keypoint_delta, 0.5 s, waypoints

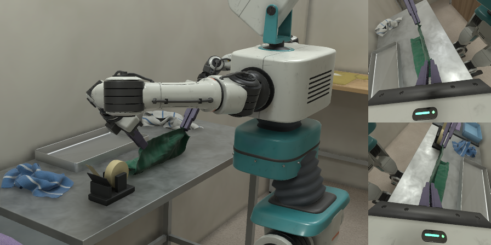R 21 513 1711, -38 72 -58, -90 -15 40, 3. L -114 514 1517, 39 72 57, 71 16 -69, 7. Base. Camera 1446, 1 28 96, 100 -3 0

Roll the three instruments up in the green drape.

R474496521487490496499500500 L469497517510487509493500503 B500500500
